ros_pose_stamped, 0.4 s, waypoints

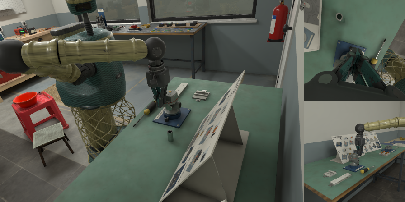R 682 -328 120, 0 0 -100, -100 3 0, 0. Camera 1047 -978 574, -46 73 -51, 88 46 -13
pose: {position: {x: 0.6822, y: -0.3283, z: 0.1195}, orientation: {x: -0.696, y: 0.719, z: 0.000, w: 0.002}}
gripper: {position: 0.0000}

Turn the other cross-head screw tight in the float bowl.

pose: {position: {x: 0.7032, y: -0.3293, z: 0.1194}, orientation: {x: -0.697, y: 0.717, z: 0.004, w: 0.001}}
gripper: {position: 0.0001}
